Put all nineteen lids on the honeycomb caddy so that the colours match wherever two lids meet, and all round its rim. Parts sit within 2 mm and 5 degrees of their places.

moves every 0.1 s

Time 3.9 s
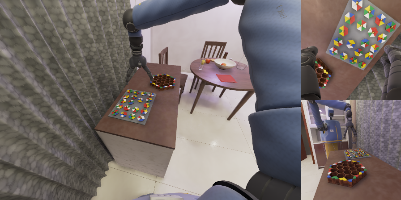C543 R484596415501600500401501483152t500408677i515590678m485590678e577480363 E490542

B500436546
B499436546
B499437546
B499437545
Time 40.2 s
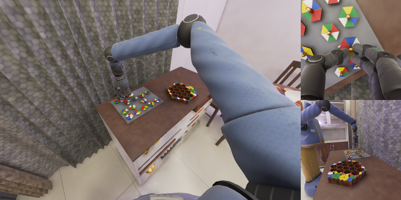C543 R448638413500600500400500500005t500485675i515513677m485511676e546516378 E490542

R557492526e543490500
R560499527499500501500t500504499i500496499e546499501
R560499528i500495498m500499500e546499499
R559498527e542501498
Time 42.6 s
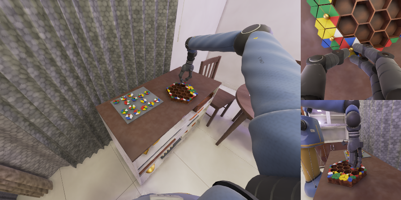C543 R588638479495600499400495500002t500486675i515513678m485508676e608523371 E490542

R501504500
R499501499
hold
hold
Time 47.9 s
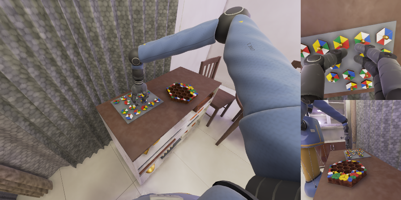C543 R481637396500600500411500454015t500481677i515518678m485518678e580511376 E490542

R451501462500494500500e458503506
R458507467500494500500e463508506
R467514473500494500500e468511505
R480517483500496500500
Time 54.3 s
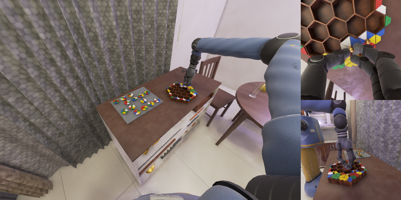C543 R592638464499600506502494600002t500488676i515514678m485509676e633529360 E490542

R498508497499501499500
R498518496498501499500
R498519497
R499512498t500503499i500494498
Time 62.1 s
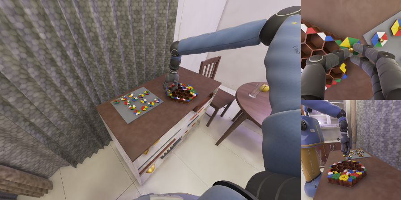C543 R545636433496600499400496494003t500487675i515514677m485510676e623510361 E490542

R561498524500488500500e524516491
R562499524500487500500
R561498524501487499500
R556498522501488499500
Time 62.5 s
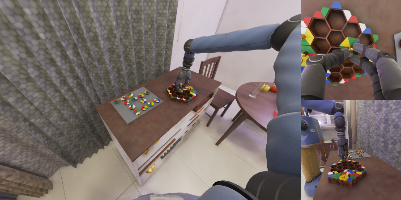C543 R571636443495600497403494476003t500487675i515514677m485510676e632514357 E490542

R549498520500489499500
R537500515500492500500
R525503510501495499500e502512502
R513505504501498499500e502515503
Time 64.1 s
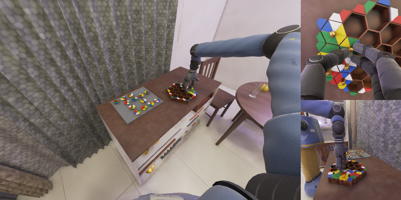C543 R592646452498600494406496465003t500486675i515514678m485510676e631523360 E490542

Rt500497500i500503500
Rt500498500
hold
R499497499
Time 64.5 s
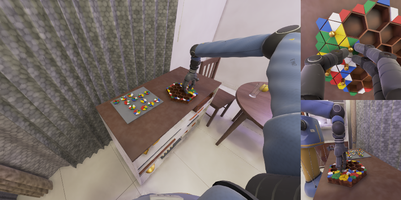C543 R592646452498600494406496465008t500484675i515517678m485513676e631523360 E490542

R500489499t500499500
R498479498t500499500
R488476494m500502501
R476480487t500498501i500501500m500504501e495491501
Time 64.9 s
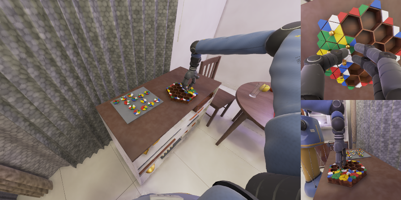C543 R589640451498600495406496465010t500483675i515517678m485513676e632520358 E490542

R459487480t500498501m500504502e493492502
R446493475t500498501m500504501e491496504
R439497472501500500500t500498501m500503501e488498507
R439498471
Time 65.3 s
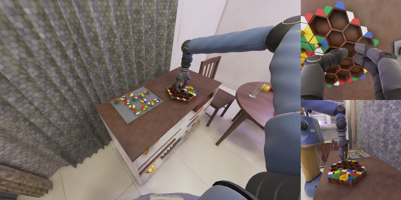C543 R567637441499600496406497465014t500481676i515518678m485518678e629516359 E490542

R439498470
R440498470500500500500
R440498471e478500512
R440499471501500500500e474499513
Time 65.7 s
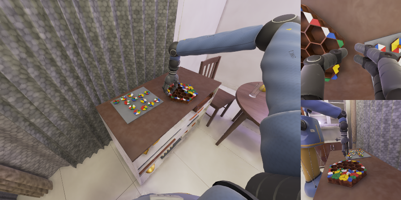C543 R542637429499600497406498465015t500480677i515518678m485518678e622516363 E490542

R440499471e472501514
R440499471e471502514
R439498471500500500500e467502515
R440498471501500500500e464503515
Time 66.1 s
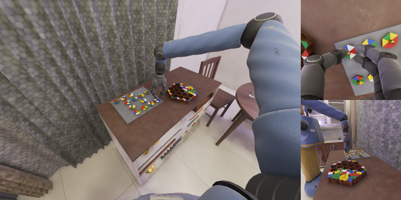C543 R517637417500600498406499466015t500480677i515518678m485518678e609515369 E490542

R439498471e462502514
R442501472e462502513
R449507475500500500500
R460513480501500500500
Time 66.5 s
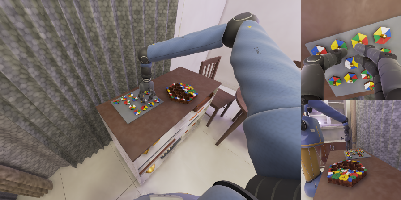C543 R497639408500600499406500465015t500480677i515518678m485518678e593515375 E490542

R475516487
R488514494
R496509497
hold
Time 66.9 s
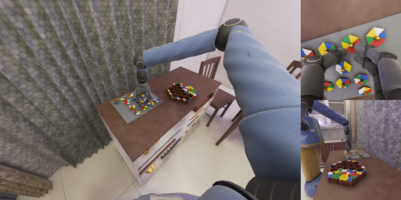C543 R490645404500600500406500465015t500480677i515518678m485518678e587519377 E490542

hold
hold
R500506499t500502499i500499500m500499500
R500513499t500505498i500497499m500497499
R500515499t500501500i500501500m500501500
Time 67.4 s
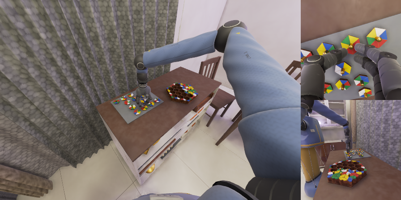C543 R490648405500600500406500465013t500482676i515517678m485518678e587522377 E490542

R499512499t500502500i500499500m500499500
R499506499t500500501i500498501m500498501
Rt500503501i500496501m500497501
Ri500496500m500496500
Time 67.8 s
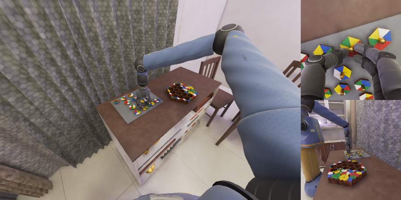C543 R490652404500600500406500465010t500484676i515516678m485516678e587524378 E490542

Rt500502499i500498499m500498499
Rt500505498i500496498m500496498
Rt500507497i500494498m500495498
Ri500494498
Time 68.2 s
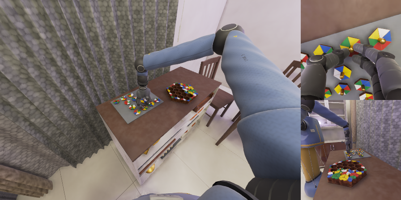C543 R490652404500600500406500465004t500486676i515514678m485512677e587524378 E490542

R500497499
R500486499t500505498i500493498m500498500e501491498
R503474500500498500500e506482495
R515463504500491500500
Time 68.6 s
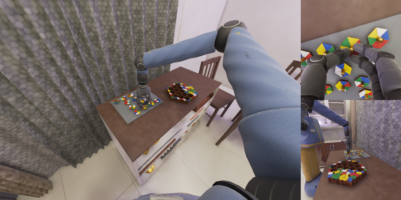C543 R491646405500600500407500464002t500487676i515514678m485509676e588520376 E490542

R530462507500481500500t500506498i500492497
R547472513500472500500
R558487517499467500500e542486483
R563497519499465500500e543490482
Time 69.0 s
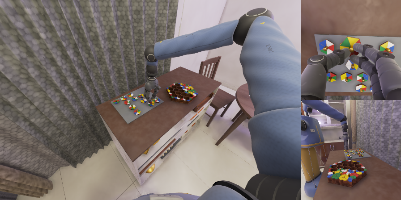C543 R509636410499600499425499434001t500487676i515514678m485509676e603511370 E490542

R563498519500464500500e540493482
R563498518500463500500e537494482
R563498517500463499500e532494483
R563498518500463499500e528494484
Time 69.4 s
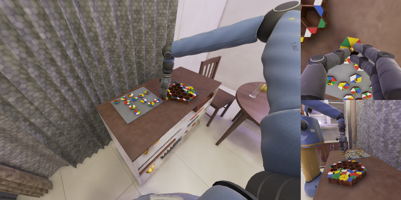C543 R535635418499600498469498405001t500487676i515514678m485508676e619507362 E490542

R563499518500463499500e524495485
R563499518500463499500e522495485
R563499518500464499500e519494486
R562498518500464499500
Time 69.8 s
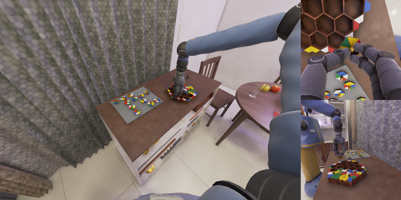C543 R559636425501600497515497401001t500487676i515514678m485508676e630504355 E490542

R561498519500464499500
R558499517500465498500e519511491
R552498515501468498500e524523492
R539501511501477499500e521527495
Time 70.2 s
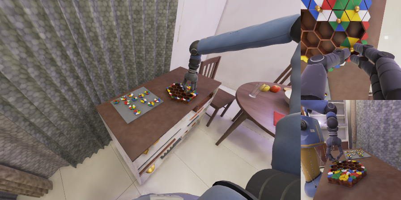C543 R587635434503600497565496425001t500488676i515514678m485508676e639507350 E490542

R526503507501486499500e514523498
R512505503e505516502
R503505500500498499500e500510504
R498502499
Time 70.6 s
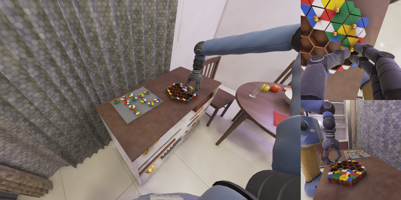C543 R594638436504600498575496434001t500488676i515514678m485508676e642513349 E490542

hold
hold
hold
R499508498501501500500
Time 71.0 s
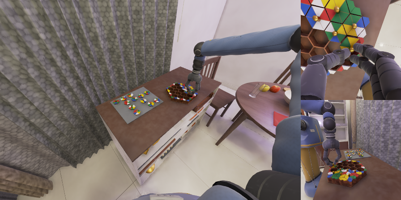C543 R594639436504600498575495434001t500488676i515514678m485508676e642514349 E490542

R498517498502501501500e506520501
R498517498502501501500e508525501
R499511499t500504499i500493498m500499500e505518501
R499505499t500501499i500498499e502512502
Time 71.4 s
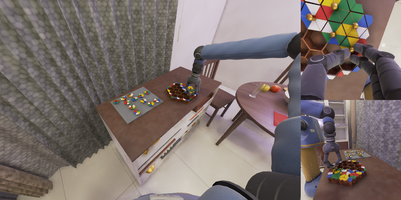C543 R594645436503600499574497433001t500487676i515514678m485508676e645520349 E490542

R498503498t500499500i500501500m500501500e500507502
Rt500498500i500502500m500503500
R499499498t500497500i500504500m500505500
Rt500496500i500504500m500505500
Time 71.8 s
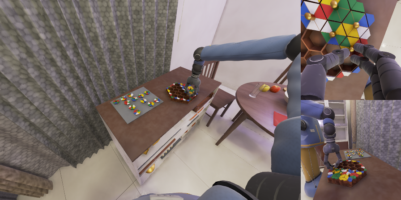C543 R593647436503600500574497433004t500486676i515516678m485509676e645521349 E490542

Rt500496500i500504500
R499498499t500496500
R499490499t500496500
R499481500
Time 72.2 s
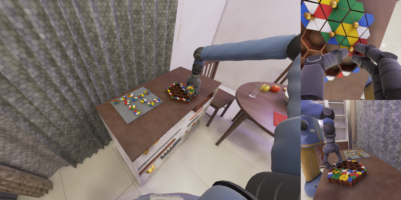C543 R593646436503600500574497433013t500481676i515520678m485514676e646521349 E490542

R489477499t500499501i500499500m500502501
R476479498m500504501
R457486498500505500500
R442493498500511500500m500503501e470498522
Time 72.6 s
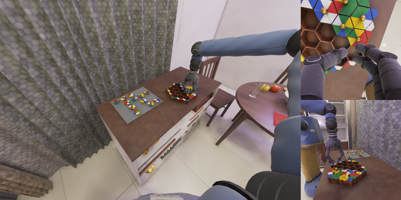C543 R584638436503600500572498431015t500480677i515519678m485516677e642518351 E490542

R434498497499517500500m500502501e465501525
R433498497499522501500e464504525
R433499497500524501500
R434498497500525501500
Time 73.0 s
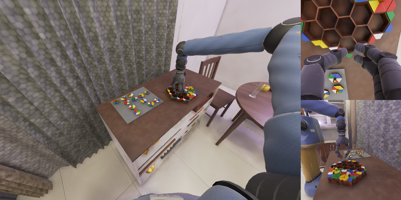C543 R560638435502600499553498415015t500480677i515519678m485518678e627518361 E490542

R433498496500525501500
R432498497500524501500e454497521
R432499497500524500500e449492520
R433497497501524500500e451500519
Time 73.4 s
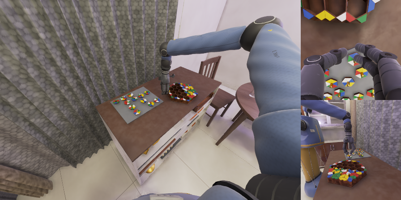C543 R529638434502600498515498401015t500480677i515519678m485518678e608517370 E490542

R434498496501524501500e454509518
R434499497501525501500e451507516
R434499497500525501500e445498513
R433499496500524501500e444501512
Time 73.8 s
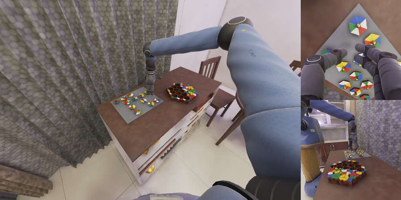C543 R505638433501600499484499401015t500480677i515519678m485518678e587517376 E490542

R432498497501524501500e446509511
R434500497501524500500e444511509
R442505497501523500500e445504505
R451510497501522500500e454508503
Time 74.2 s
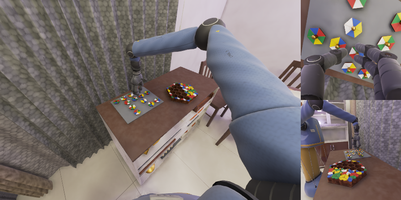C543 R475639432501600499447500415015t500480677i515519678m485518678e564519379 E490542

R468514498501517501500e471517504
R485516498500510501500e485519504
R496510499500505501500
hold
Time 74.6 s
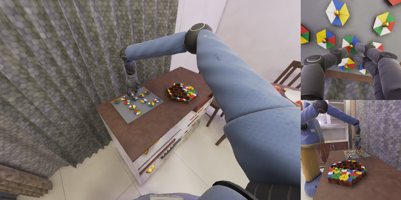C543 R466645432500600499433500426015t500480677i515519678m485518678e556524380 E490542

R499499499501500500500
R499498499
Rt500502500i500498500m500498500
R499504500t500503499i500497499m500498499
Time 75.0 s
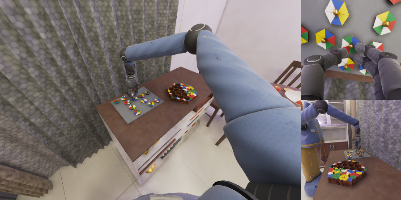C543 R466645432500600500433500426015t500481677i515519678m485518678e556524380 E490542

R499511500t500502500i500498500m500499500
R499514500m500499500
R499513500t500504499i500497499m500497499
R500508499t500504500i500496500m500496500
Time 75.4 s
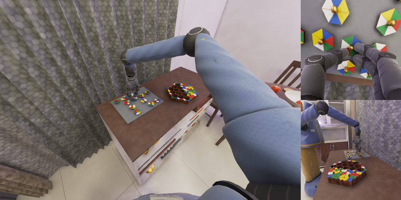C543 R466650432500600500433500426011t500483676i515517678m485517678e555527381 E490542

Rt500502500i500498500m500499500
Rt500503499i500497499m500498500
R499498499t500505497i500495497m500497498
R500489499
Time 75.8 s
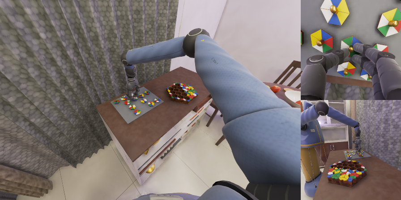C543 R466651432500600500433500426005t500486676i515514678m485513677e555528381 E490542

R502477500500499500500t500506498i500494498m500496499
R512466504500494500500t500505499
R524462509500486500500e515474495
R539470516500478500500i500493498e523475494
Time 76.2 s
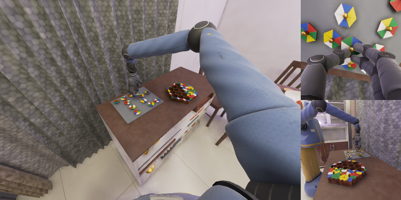C543 R471640434500600500441500419002t500488675i515515678m485510676e561520380 E490542

R551484521499472500500i500492498m500499500e527483495
R557495524499469500500e528490496
R559498525499469500500e526489495
R558499524499469500500
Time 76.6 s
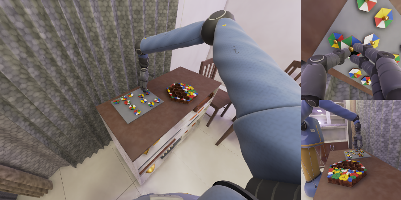C543 R491636443500600499474499403002t500488676i515514678m485509676e573513377 E490542

R558498524500469499500
R558498524500469499500e522504498
R558498525500469499500e521506498
R559500524500469499500e517505498
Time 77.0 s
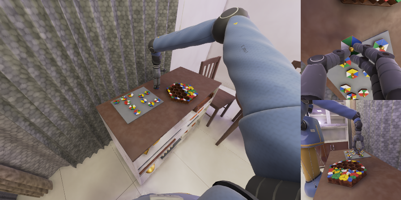C543 R519636455501600497524497403001t500488676i515514678m485509676e583511375 E490542

R558498525500469499500e514507499
R557498524500470499500
R556499523500470499500e511510500
R555498523501470499500e510511501
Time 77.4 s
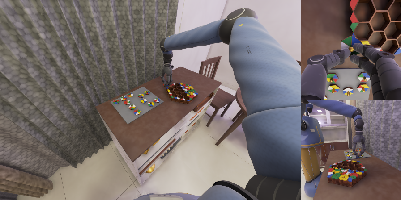C543 R543636466503600497563496423001t500488676i515514678m485509676e590512374 E490542

R555499523501470499500e506511502
R553498522501471499500e505515503
R550498520501472499500e506521504
R541499516501478499500e503521505
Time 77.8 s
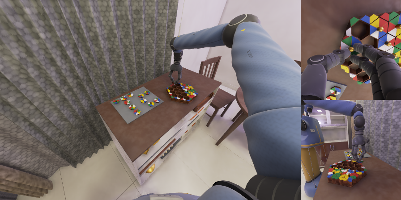C543 R563636475504600498587496451001t500488676i515514678m485509676e595517374 E490542

R529502511500485499500e499522505
R515504506501492499500e498519505
R506506501
R500504499
